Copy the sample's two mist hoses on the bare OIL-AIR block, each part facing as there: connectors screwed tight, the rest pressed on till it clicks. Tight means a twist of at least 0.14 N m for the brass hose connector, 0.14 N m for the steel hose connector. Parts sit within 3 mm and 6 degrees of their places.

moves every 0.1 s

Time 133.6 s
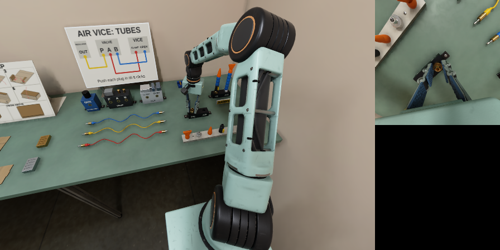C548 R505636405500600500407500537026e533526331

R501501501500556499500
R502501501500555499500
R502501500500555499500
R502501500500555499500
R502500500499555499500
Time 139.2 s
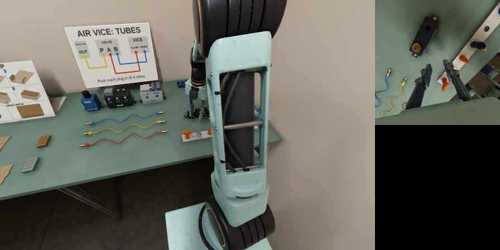C548 R509626384500600500588500452037e512510308

R503498489500461500500
R502498488500461500500
R502498488500462500500
R502499488500461499500
R502499489500461500500
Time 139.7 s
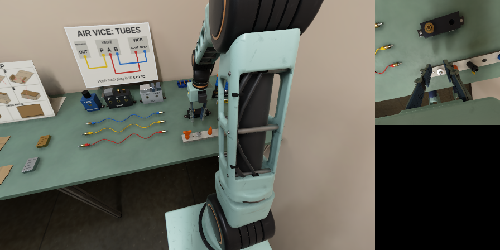C548 R511625378500600500595500530037e517507303

R502499489500462500500
R503498489500462500500
R503498488500461500500
R502498488500461500500
R502499488500462500500
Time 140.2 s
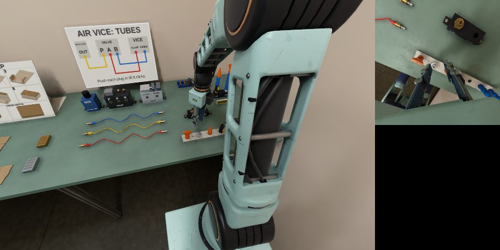C548 R512624371500600500551500586037e520505298

R502500488500461500500
R503503489500461500500
R502507489500463500500
R501514492500471500500
R501519494500480500500
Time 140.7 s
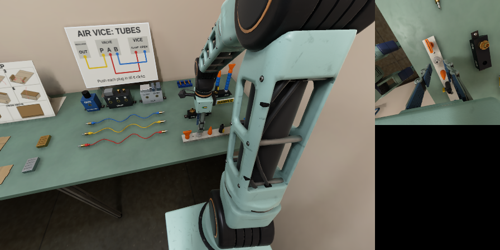C548 R513628366500600500487500599037e522504296

R501514497500490500500
R501505499
hold
hold
R499512502
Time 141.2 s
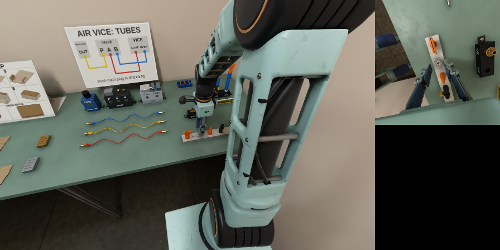C548 R513631365500600500478500597037e522504297

R498522503
R499523503
R500516501
R500508500
R500502500
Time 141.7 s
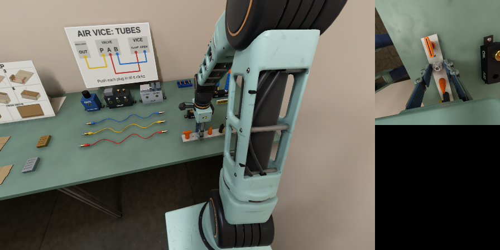C548 R513640366500600500478500598037e522507304

hold
R500500500500500499462
hold
hold
hold
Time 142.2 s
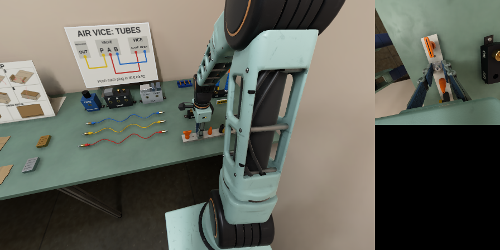C548 R513640366500600500478500598027e522507305

hold
hold
hold
hold
R500486501500499501500
R501474503500498501500
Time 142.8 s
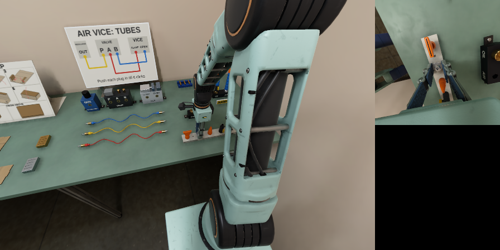C548 R513639366500600500477500597026e522507303

R503472513500492500500
R505479524500486500500
R506490530500482500500
R507498530500481500500e501509521
R507501530500482500500
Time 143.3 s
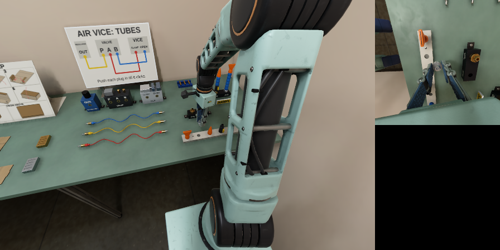C548 R515630378500600499454501589026e523508307

R506501531501482500500
R507501530501481500500
R507502530501482500500
R507502530501482500500
R507501530501481500500
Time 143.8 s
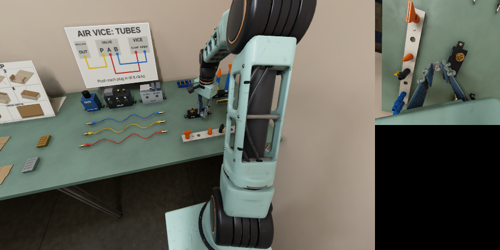C548 R519630392500600499429500570026e526515319

R506501530501481500500
R506502529501483500500
R505502525500485500500
R505500518500489500500
R503500510501494500500
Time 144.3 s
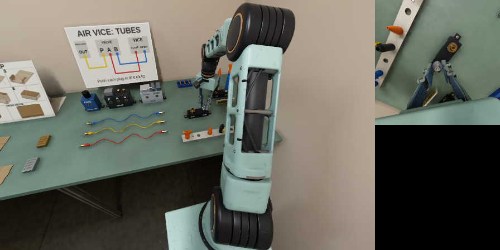C548 R522631408500600499410500543026e530523329

hold
hold
hold
R499506500
R499512500
